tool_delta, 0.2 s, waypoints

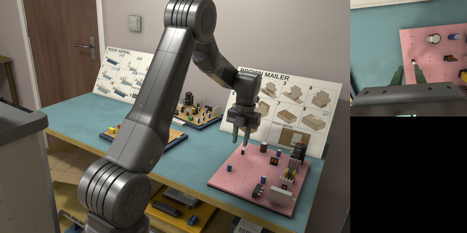R 257 499 915, -1 100 0, 84 0 -54, 30. Base. Camera 568, 1 41 91, 100 -3 0

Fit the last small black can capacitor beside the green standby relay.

R505516504499501500500 B500500500
